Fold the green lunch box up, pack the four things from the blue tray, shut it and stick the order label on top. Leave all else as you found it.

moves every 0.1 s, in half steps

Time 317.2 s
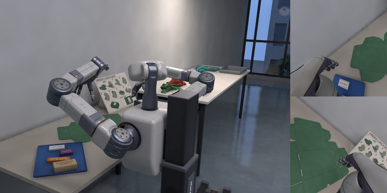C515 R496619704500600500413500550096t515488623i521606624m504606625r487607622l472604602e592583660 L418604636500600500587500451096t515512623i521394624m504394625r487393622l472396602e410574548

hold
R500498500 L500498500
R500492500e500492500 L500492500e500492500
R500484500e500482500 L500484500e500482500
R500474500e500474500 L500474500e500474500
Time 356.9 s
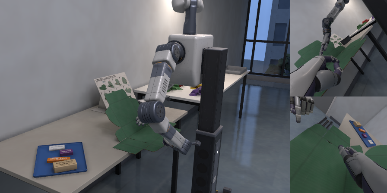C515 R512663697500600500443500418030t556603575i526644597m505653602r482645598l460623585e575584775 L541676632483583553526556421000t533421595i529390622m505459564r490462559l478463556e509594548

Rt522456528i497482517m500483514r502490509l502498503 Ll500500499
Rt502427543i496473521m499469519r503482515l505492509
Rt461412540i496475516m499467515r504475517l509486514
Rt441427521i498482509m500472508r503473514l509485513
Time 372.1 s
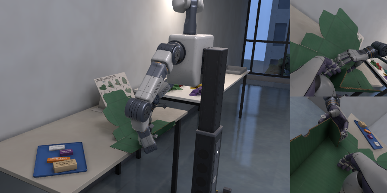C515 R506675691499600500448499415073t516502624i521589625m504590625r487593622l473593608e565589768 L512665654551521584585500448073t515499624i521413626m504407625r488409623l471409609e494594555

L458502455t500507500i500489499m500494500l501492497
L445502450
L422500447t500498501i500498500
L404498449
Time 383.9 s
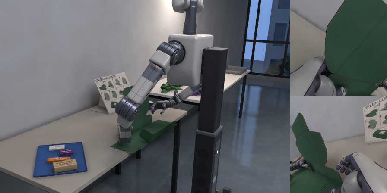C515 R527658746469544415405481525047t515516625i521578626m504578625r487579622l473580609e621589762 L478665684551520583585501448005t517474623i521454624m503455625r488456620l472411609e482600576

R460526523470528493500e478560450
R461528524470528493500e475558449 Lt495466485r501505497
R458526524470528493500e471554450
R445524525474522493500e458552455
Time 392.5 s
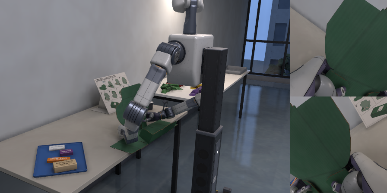C515 R500665716445521419417500556008t516532623i521554624m504555624r487553622l472555609e613614724 L478665684539520590592500461005t515473623i521452625m505454626r488454618l472411609e491604572

Rt501512497i499492498m500495499r500496500l500497500 L502510499498508501500
Rt501513496i499491497l500497500 L502510499498506501500i497519490m501511493r501504497
Rt501515495i499489496m500496499r500497500l500497500
Rt501512497i500491497m500498500l500497500
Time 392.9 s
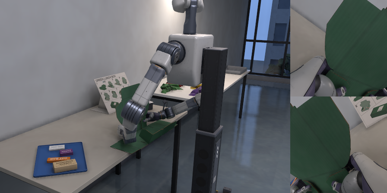C515 R500665716445521419417500556005t515532623i521553625m504552623r487549622l472551610e613614724 L478665684541519589591500458005t516473623i522452625m503454626r489454618l472411609e489603573

R498500501500498500500t500508498i500493498r500498500 Li497519491m502512492r500503498
Rt500505499i499494499m500500501
Rt500504499i499495499m500501501
Rt500502499i500498499
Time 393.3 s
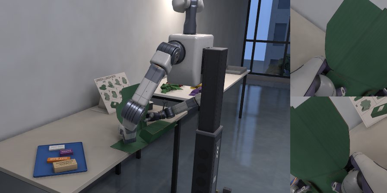C515 R500665716446521419417500556006t515530624i521552626m504552625r487548622l472549609e613614725 L478665684542519589591500458005t515473623i521452625m504454625r488454618l472411609e489603573

R500502500t500501500i501500500m500500499r500501500 Li497519490m501511493r501502499
R501502502t500499500i501503500m500502500r500503500l500503500
R502500503t500497500i500505500m500504500r500505500l499505500
R505500508t500491500i500514500m500513500r500516500l500512500
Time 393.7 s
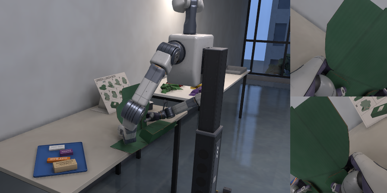C515 R501665716446521419417500555014t516527624i522556626m504555624r487553622l472553609e613614725 L478665684542519589591500458005t516473623i522453625m504454625r489454618l472411609e489603573

R512500516t500480499i500524499m500518500r499524500l500524500 Li497518491
R518502524t500480499i500519500r501520500l500521500
R523502533t499485499m500513501l500513500
R534502543i499502500r501506499l501508499 Li497519490
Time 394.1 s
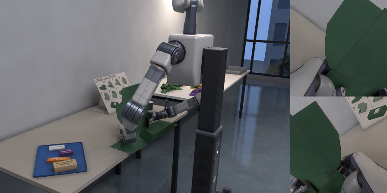C515 R504665721446521419417500556054t516506623i522577626m504573625r488575622l471576610e615613726 L478665684542519589591500458005t515473623i521452625m504454626r489454618l472411609e489603573

R546500551t499504501e526484524
R566500556t500507501e536478524
R584498556t500510501l500501500e544476510
R603498544500498500500e552474493
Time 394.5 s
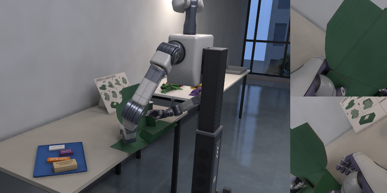C515 R519665732446521419417500556049t515513624i521577625m504577625r488578621l472581609e622609730 L478665684542520589591500458005t516473623i522453625m504454625r489454618l472411609e489603573

R612496529500496500500 L502512499
R614498504t500502500
R613498481
R610500462497498499500e561470447 Lm501512493r500501499
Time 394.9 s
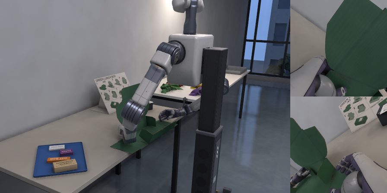C515 R539664733447522418416500554047t515516625i521577625m504577625r488578621l472581609e635602726 L478665684542519589591500458005t516473623i522453625m504454625r489454618l472411609e489603573

R610500453
R607502449
R607502445
R598502439e541464453
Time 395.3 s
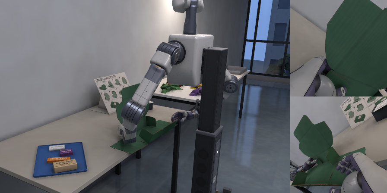C515 R564664722448521418416500554047t515516625i521577625m504577625r488578621l472580609e646596715 L478665684542519589591500458005t516473623i522453625m505454626r489454618l472411609e488603573

R582504428e534468453
R545506425e522480456
R496506429e506496461 L502512499m500511493r499500500
R455502455e492510476
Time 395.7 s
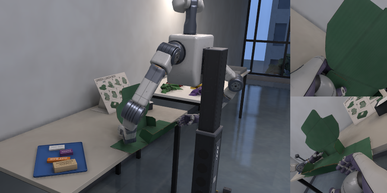C515 R570665707447521418416500554047t515516625i521577625m504577625r488578621l472580609e651591706 L478665684542519589591500458005t516473623i522453625m505454626r488453618l472411609e488603573

R435500486e482520497
R429500507e477524512
R425500509e475526513
R432500505i500501500e476524510
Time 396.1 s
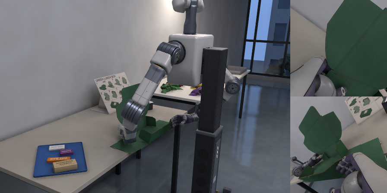C515 R556665707448521417415500553046t515516625i521577625m504577625r488578621l472580609e646596706 L478665684541519589591500458005t516473623i522453625m505454626r488453618l471411609e489603573

R445500499e481520507
R464500499e488512503
R483500499e494506501
Re498502501
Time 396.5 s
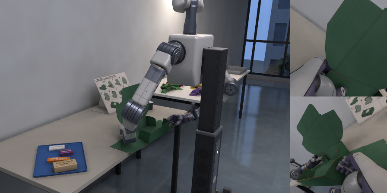C515 R550665707448521417416500554046t515516625i521576625m504577625r488578621l472580609e644598707 L478665684542519589591500458005t516473623i522452625m505454626r488453618l471411609e489603573

Ri501503501
hold
hold
Ri500503500
hold
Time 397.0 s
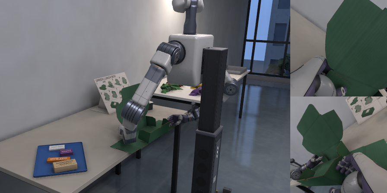C515 R550665707448521417416500554046t515516625i521577626m504577625r488578621l472580609e644598707 L478665684542519589591500458005t516473623i522452625m505454626r488453618l471411609e488603573

R493502497
R488502489i500503500
R477500474
R467500462
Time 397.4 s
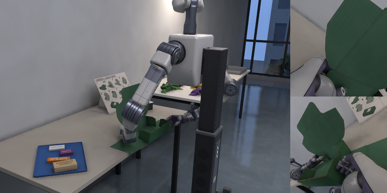C515 R549665705448521417416500554047t515516625i521579626m504577625r488578621l472580609e643599706 L478665684542519589591500458005t516473623i522453625m505454626r488453618l471411609e489603573

R460500452
R460500447
R465500451i500499500e489508479
R473500460i500498500e490506485 Lt494468487m500512492r500500501
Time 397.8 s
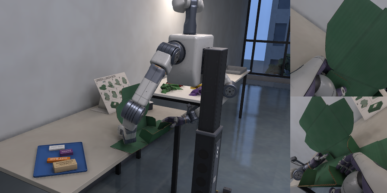C515 R540665694448521417416500554048t515516625i521579626m504578625r488578621l472580609e641601701 L478665684542519589591500458005t516473623i522452625m505454626r488453618l471411609e489603573

R482500476e495504492
Re497502495 Lt493468487r500499501
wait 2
Rm501500500
hold
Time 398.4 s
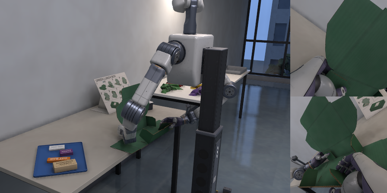C515 R539665692448521417416500554047t515516625i521578626m504578625r488578621l472580609e640601700 L478665684542519589591500458005t516473623i522452625m505454625r488453619l471411609e489603573

hold
R498502501
Rm499500500
hold
Rr499500501
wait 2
Rt500512500i500488500m500488500l500487500
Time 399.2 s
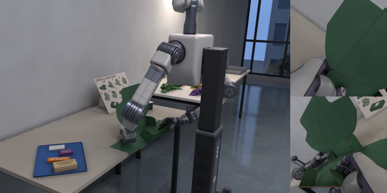C515 R539665692448521417416500554046t515516625i521578626m504578625r487579622l472580609e640602700 L478665684542519589591500458005t516473623i522452625m505454625r488453619l471411609e489603573

hold
R497500499t500499500i500487500m500501500r501500499l500488500
Rt500506498i500497499m500500499r501498499l500497500
Rt502521494i499493497m501495498r500497499
